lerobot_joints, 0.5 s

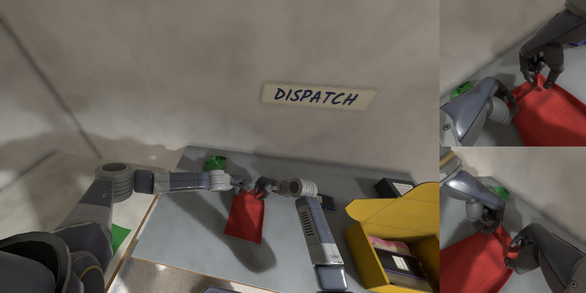R joints 24 23 -34 82 35 -67 -8, 532 -90 35, -11 28 -95, 93 37 0, 14, tips 15 26 125, 15 67 126, 6 44 74, -10 41 65, -22 39 59. L joints 26 65 -107 81 37 -40 70, 530 -7 29, -6 -23 -97, -96 27 0, 0, tips 16 -40 122, 17 -55 123, 7 -45 63, -11 -43 56, -22 -42 50. Torso joints 617. Base. Head 10 42. Camera 116 14 685, 73 13 -67, 17 -98 0
{"right_j1.pos": 24.1, "right_j2.pos": 22.5, "right_j3.pos": -34.4, "right_j4.pos": 82.1, "right_j5.pos": 35.2, "right_j6.pos": -66.8, "right_j7.pos": -7.7, "right_grip.pos": 15, "right_thumb_x.pos": 15.1, "right_thumb_y.pos": 26.1, "right_thumb_z.pos": 124.6, "right_index_x.pos": 15.5, "right_index_y.pos": 67.4, "right_index_z.pos": 125.6, "right_middle_x.pos": 5.8, "right_middle_y.pos": 43.8, "right_middle_z.pos": 74.3, "right_ring_x.pos": -10.1, "right_ring_y.pos": 40.5, "right_ring_z.pos": 64.9, "right_little_x.pos": -21.6, "right_little_y.pos": 39.2, "right_little_z.pos": 59.2, "left_j1.pos": 26.0, "left_j2.pos": 65.3, "left_j3.pos": -106.7, "left_j4.pos": 81.0, "left_j5.pos": 37.2, "left_j6.pos": -39.5, "left_j7.pos": 69.5, "left_grip.pos": 0, "left_thumb_x.pos": 15.5, "left_thumb_y.pos": -39.7, "left_thumb_z.pos": 121.9, "left_index_x.pos": 16.5, "left_index_y.pos": -55.2, "left_index_z.pos": 123.2, "left_middle_x.pos": 6.6, "left_middle_y.pos": -44.7, "left_middle_z.pos": 62.7, "left_ring_x.pos": -10.5, "left_ring_y.pos": -43.3, "left_ring_z.pos": 55.7, "left_little_x.pos": -21.8, "left_little_y.pos": -41.7, "left_little_z.pos": 50.5, "t1.pos": 617.3, "forward.pos": 0.0, "left.pos": 0.0, "turn_left.pos": 0.0, "pan.pos": 10.0, "tilt.pos": 42.1}

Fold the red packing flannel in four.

{"right_j1.pos": 24.1, "right_j2.pos": 22.4, "right_j3.pos": -34.8, "right_j4.pos": 79.4, "right_j5.pos": 37.1, "right_j6.pos": -64.2, "right_j7.pos": -8.8, "right_grip.pos": 16, "right_thumb_x.pos": 15.5, "right_thumb_y.pos": 25.7, "right_thumb_z.pos": 124.7, "right_index_x.pos": 14.9, "right_index_y.pos": 67.9, "right_index_z.pos": 126.0, "right_middle_x.pos": 5.7, "right_middle_y.pos": 43.7, "right_middle_z.pos": 73.6, "right_ring_x.pos": -10.1, "right_ring_y.pos": 40.6, "right_ring_z.pos": 66.2, "right_little_x.pos": -21.5, "right_little_y.pos": 39.4, "right_little_z.pos": 59.6, "left_j1.pos": 26.1, "left_j2.pos": 65.2, "left_j3.pos": -106.8, "left_j4.pos": 80.6, "left_j5.pos": 38.1, "left_j6.pos": -38.7, "left_j7.pos": 69.0, "left_grip.pos": 0, "left_thumb_x.pos": 16.3, "left_thumb_y.pos": -42.6, "left_thumb_z.pos": 120.9, "left_index_x.pos": 17.4, "left_index_y.pos": -52.5, "left_index_z.pos": 122.3, "left_middle_x.pos": 6.5, "left_middle_y.pos": -44.6, "left_middle_z.pos": 62.9, "left_ring_x.pos": -10.7, "left_ring_y.pos": -43.0, "left_ring_z.pos": 55.8, "left_little_x.pos": -21.4, "left_little_y.pos": -41.7, "left_little_z.pos": 50.4, "t1.pos": 617.4, "forward.pos": 0.1, "left.pos": 0.2, "turn_left.pos": 0.0, "pan.pos": 10.0, "tilt.pos": 42.1}
